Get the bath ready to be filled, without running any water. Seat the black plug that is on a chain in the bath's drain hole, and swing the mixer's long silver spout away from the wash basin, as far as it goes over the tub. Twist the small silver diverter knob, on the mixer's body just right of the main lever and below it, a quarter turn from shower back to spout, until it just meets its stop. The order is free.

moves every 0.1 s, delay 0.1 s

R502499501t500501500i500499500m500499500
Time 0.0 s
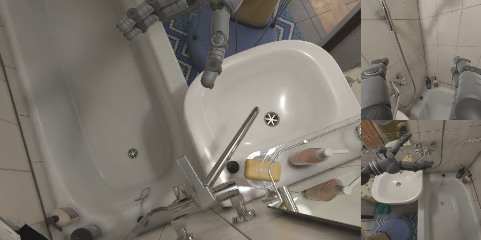C578 R496623305440512421423521561152t500408677i515590678m485590678e522515414

R501501500499499494500t500509500i500491500m500491500
R501503499497497485500t500512500i500488500m500488500
R499506498494497476500t500511499i500489499m500489499
R498510497492498468500t500508499i500490499m500490499e430500514
R498512496490499463500t500507500i500489500m500489500e424505514
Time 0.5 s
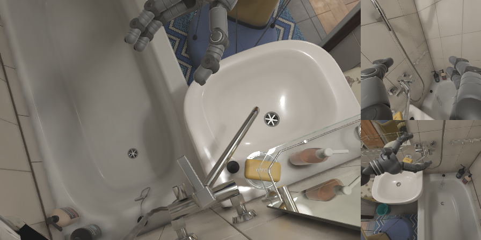C578 R496625304447521418430543557133t500421677i515577678m485577678e509514417

R499512495490500462500t500506500i500488500m500488500e423511513
R500513495490502462500t500506500i500488500m500488500e426516511
R500513494490503462500t500507500i500488500m500488500e430520509
R500514495491505462500t500508500i500488500m500488500e433523507
R500513495491506462500t500508500i500488500m500488500e437526506
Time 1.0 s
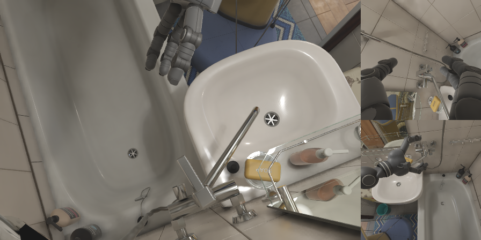C578 R495633301463536414478586546105t500431677i515559678m485559678e475519422

R499514495491507462500t500509500i500488500m500488500e440528504
R499514495492508463500t500509500i500488500m500488500e444530503
R500514495493508463500t500510500i500488500m500488500e447532503
R500515495493509463500t500510500i500488500m500488500e449534503
R499515495493510463500t500510500i500489500m500489500e451536502
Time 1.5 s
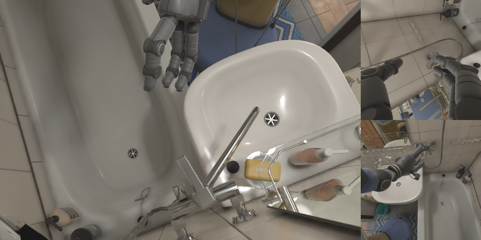C578 R494642298477543413544584530074t500445677i515541678m485541678e448532424

R499515494493510463500t500512500i500495500m500495500e453538502
R500515494493510463500t500512500i500496500m500496500e454540503
R500515495494510463500t500512500e455542503
R499515495494510463500t500502500i500497500m500497500e457544504
R499515495494510463500t500508498i500492498m500492498e458545505
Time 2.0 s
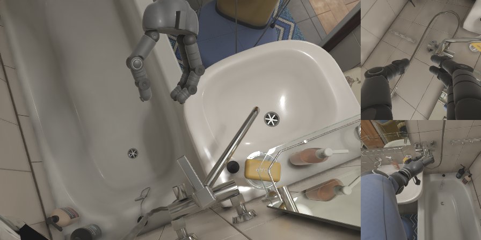C578 R493650295490544411592539509048t500462677i515533678m485533678e427549424

R499515495495510463500t500503500i500498500m500498500e459548506
R499515495496510463500t500510498i500495499m500495499e460550507
R499515495496510463500t500501501i500504501m500504501e462553508
R500515495496509462500e463554511
R500515495496508462500e465555512
